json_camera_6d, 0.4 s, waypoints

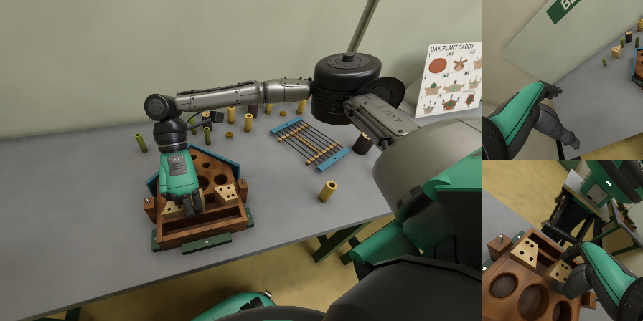R -117 95 472, -4 65 75, 29 73 -62, 39, tips 15 20 124, 24 74 125, 6 74 125, -10 43 56, -22 41 51. L -468 -9 122, -5 67 74, 31 72 -62, 96, tips 15 12 123, 21 -106 124, 4 -106 125, -13 -107 122, -28 -104 102. Base. Head -28 43. Camera 502, 5 -67 -74
{"right": {"position": [-0.117, 0.095, 0.472], "rotation": [0.957, -0.190, 0.219, 0.287, 0.731, -0.618], "gripper": 0.039, "thumb": [0.015, 0.020, 0.124], "index": [0.024, 0.074, 0.125], "middle": [0.006, 0.074, 0.125], "ring": [-0.010, 0.043, 0.056], "little": [-0.022, 0.041, 0.051]}, "left": {"position": [-0.468, -0.009, 0.122], "rotation": [0.948, -0.205, 0.243, 0.315, 0.716, -0.623], "gripper": 0.096, "thumb": [0.015, 0.012, 0.123], "index": [0.021, -0.106, 0.124], "middle": [0.004, -0.106, 0.125], "ring": [-0.013, -0.107, 0.122], "little": [-0.028, -0.104, 0.102]}, "base": [0.000, 0.000, 0.000], "head": [-0.486, 0.750]}

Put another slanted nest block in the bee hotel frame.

{"right": {"position": [-0.117, 0.099, 0.476], "rotation": [0.957, -0.189, 0.221, 0.287, 0.732, -0.618], "gripper": 0.025, "thumb": [0.015, 0.037, 0.121], "index": [0.023, 0.067, 0.124], "middle": [0.007, 0.065, 0.123], "ring": [-0.011, 0.042, 0.056], "little": [-0.021, 0.041, 0.052]}, "left": {"position": [-0.468, -0.009, 0.122], "rotation": [0.948, -0.205, 0.243, 0.315, 0.716, -0.623], "gripper": 0.096, "thumb": [0.015, 0.012, 0.123], "index": [0.021, -0.106, 0.124], "middle": [0.004, -0.106, 0.125], "ring": [-0.013, -0.107, 0.122], "little": [-0.028, -0.104, 0.102]}, "base": [0.000, 0.000, 0.000], "head": [-0.486, 0.750]}
